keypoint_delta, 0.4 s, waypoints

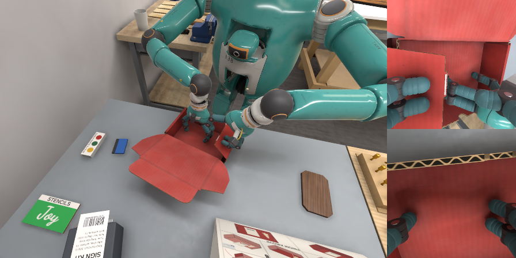R 26 588 455, -3 100 -7, 86 -1 -52, 81, tips 0 -49 145, 12 50 146, -12 47 146. L 93 481 366, -47 85 25, -75 -53 40, 45, tips 0 32 129, 12 -29 130, -12 -30 130. Base. Camera 607, 2 78 63, 100 -2 0

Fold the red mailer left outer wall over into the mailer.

R500514501495499504503500499t500498501i500506501m500500500 L584501454483478508483494508t500499500i500500500m500499500 B500500500
